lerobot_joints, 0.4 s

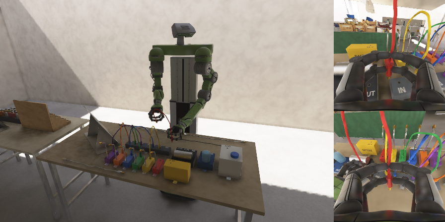R joints -21 -62 58 109 4 -55 120, 461 -83 231, 84 19 -51, 18 -98 -6, 0, tips 18 -8 130, 18 7 129, -18 12 129, -18 -12 129. L joints -23 -54 73 48 23 26 59, 526 57 147, 97 -22 -6, -21 -98 3, 0, tips 18 9 130, 18 -5 130, -18 -12 130, -18 11 130. Torso joints 775. Base. Camera 1649 408 827, -88 -30 -38, -31 95 -3
{"right_j1.pos": -21.4, "right_j2.pos": -61.6, "right_j3.pos": 58.3, "right_j4.pos": 108.9, "right_j5.pos": 4.3, "right_j6.pos": -54.6, "right_j7.pos": 120.2, "right_grip.pos": 0, "right_thumb_x.pos": 17.9, "right_thumb_y.pos": -8.3, "right_thumb_z.pos": 129.5, "right_index_x.pos": 18.4, "right_index_y.pos": 7.4, "right_index_z.pos": 129.3, "right_middle_x.pos": -18.4, "right_middle_y.pos": 11.8, "right_middle_z.pos": 129.0, "right_ring_x.pos": -18.4, "right_ring_y.pos": -11.9, "right_ring_z.pos": 129.2, "left_j1.pos": -23.2, "left_j2.pos": -53.8, "left_j3.pos": 72.5, "left_j4.pos": 48.2, "left_j5.pos": 22.6, "left_j6.pos": 25.8, "left_j7.pos": 58.5, "left_grip.pos": 0, "left_thumb_x.pos": 18.1, "left_thumb_y.pos": 9.4, "left_thumb_z.pos": 130.3, "left_index_x.pos": 18.4, "left_index_y.pos": -5.5, "left_index_z.pos": 129.8, "left_middle_x.pos": -18.4, "left_middle_y.pos": -12.1, "left_middle_z.pos": 129.9, "left_ring_x.pos": -18.4, "left_ring_y.pos": 11.5, "left_ring_z.pos": 129.7, "t1.pos": 774.8, "forward.pos": 0.0, "left.pos": 0.0, "turn_left.pos": 0.0}

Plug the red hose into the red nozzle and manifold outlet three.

{"right_j1.pos": -11.5, "right_j2.pos": -55.0, "right_j3.pos": 41.2, "right_j4.pos": 104.8, "right_j5.pos": 18.6, "right_j6.pos": -16.0, "right_j7.pos": 85.5, "right_grip.pos": 0, "right_thumb_x.pos": 18.8, "right_thumb_y.pos": 9.4, "right_thumb_z.pos": 116.2, "right_index_x.pos": 18.4, "right_index_y.pos": -19.3, "right_index_z.pos": 108.5, "right_middle_x.pos": -18.4, "right_middle_y.pos": -13.9, "right_middle_z.pos": 110.1, "right_ring_x.pos": -18.4, "right_ring_y.pos": 15.1, "right_ring_z.pos": 110.2, "left_j1.pos": -23.1, "left_j2.pos": -34.0, "left_j3.pos": 62.3, "left_j4.pos": 36.9, "left_j5.pos": 19.8, "left_j6.pos": 30.6, "left_j7.pos": 58.1, "left_grip.pos": 0, "left_thumb_x.pos": 18.3, "left_thumb_y.pos": -9.3, "left_thumb_z.pos": 115.4, "left_index_x.pos": 18.4, "left_index_y.pos": 21.1, "left_index_z.pos": 107.2, "left_middle_x.pos": -18.4, "left_middle_y.pos": 15.0, "left_middle_z.pos": 108.5, "left_ring_x.pos": -18.4, "left_ring_y.pos": -14.8, "left_ring_z.pos": 108.8, "t1.pos": 775.3, "forward.pos": -0.1, "left.pos": 0.0, "turn_left.pos": 0.0}
